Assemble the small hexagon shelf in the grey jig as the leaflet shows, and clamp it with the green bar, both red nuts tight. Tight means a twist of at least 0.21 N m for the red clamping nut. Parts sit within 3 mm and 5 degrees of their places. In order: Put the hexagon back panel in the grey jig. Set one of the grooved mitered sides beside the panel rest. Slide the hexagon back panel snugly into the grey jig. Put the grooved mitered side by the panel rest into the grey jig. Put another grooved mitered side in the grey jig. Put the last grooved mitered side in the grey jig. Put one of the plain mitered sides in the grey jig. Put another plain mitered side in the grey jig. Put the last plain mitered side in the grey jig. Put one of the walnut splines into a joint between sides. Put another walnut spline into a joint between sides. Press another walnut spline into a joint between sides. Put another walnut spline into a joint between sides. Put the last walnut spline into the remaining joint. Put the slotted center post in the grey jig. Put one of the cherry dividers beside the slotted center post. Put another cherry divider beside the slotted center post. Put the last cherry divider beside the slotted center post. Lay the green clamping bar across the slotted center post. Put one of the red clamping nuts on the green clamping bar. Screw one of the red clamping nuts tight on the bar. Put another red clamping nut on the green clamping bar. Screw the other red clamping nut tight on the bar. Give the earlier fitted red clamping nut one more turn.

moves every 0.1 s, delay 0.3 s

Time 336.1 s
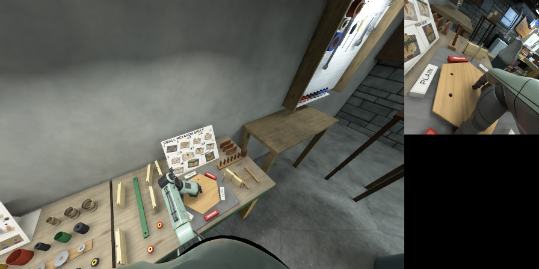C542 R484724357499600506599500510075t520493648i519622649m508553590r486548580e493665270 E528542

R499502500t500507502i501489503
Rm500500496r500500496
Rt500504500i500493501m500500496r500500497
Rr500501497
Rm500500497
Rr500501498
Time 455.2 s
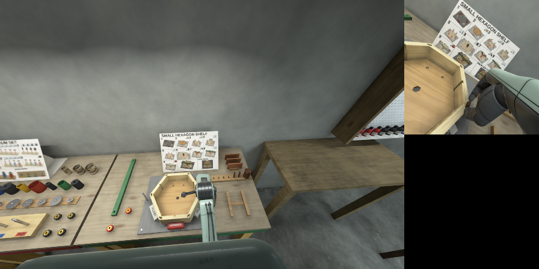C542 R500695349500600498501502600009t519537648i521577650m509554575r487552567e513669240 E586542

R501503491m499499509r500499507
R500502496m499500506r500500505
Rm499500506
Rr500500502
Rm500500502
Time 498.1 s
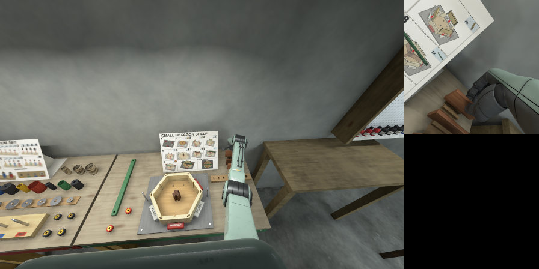C542 R561694425521598502492499600002t519545648i530565650m508565650r487550570e534630311 E586542

R475476479499495500500
R468479474499495500500
R462484470499494500500
R459492467499493501500
R458500465499492501500
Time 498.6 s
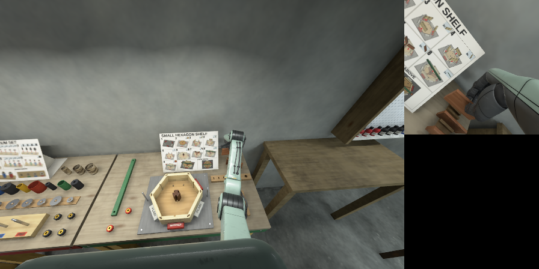C542 R547677413521598504484499599002t519545648i530565650m508565650r487551567e528643300 E586542

R458504465499492500500
R458505465498493500500
R457506465498493500500
R457507465499492501500
R458507465499492501500
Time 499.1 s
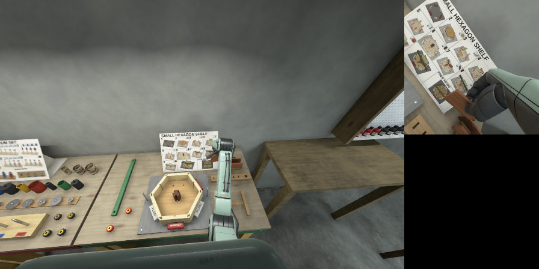C542 R527676397521598507472499596002t519545648i530565650m508565650r487551567e521653288 E586542

R458507464499493500500
R457507465499493500500
R457507465499492501500
R457506465499492501500
R458505466499492501500
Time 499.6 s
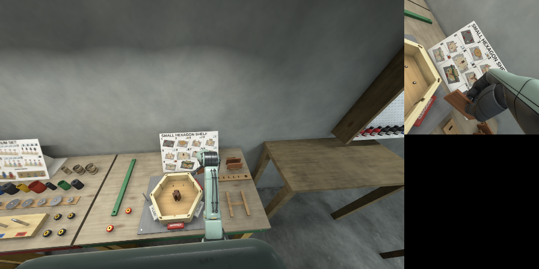C542 R503679377520598510459499591002t519545648i530565650m508565650r487551567e513662272 E586542

R462504468499493500500
R468503473499494500500
R478502482
R488502491499498501500
hold
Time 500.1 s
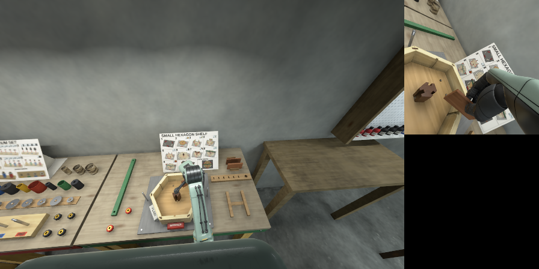C542 R481682359519598512446500584002t519545648i530565650m508565650r487551567e509667257 E586542

hold
R500500500
hold
hold
hold
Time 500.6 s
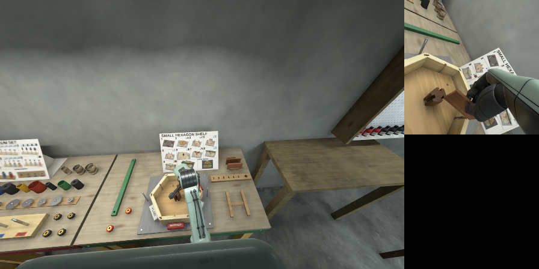C542 R477682355517598511444500583002t519545648i530565650m508565650r487551567e508667254 E586542

R499504501500500501500
R499508501500500502500
R500508501
R500506500
R500506500
R500505500
R500503500
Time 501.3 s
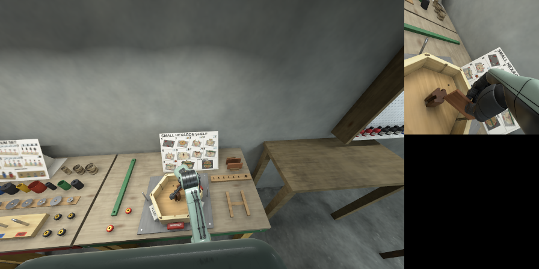C542 R476685355516598511444499583002t519545648i530565650m508565650r487551567e509667253 E586542

hold
R500502499
Rt506534484r500501500
hold
R499500499
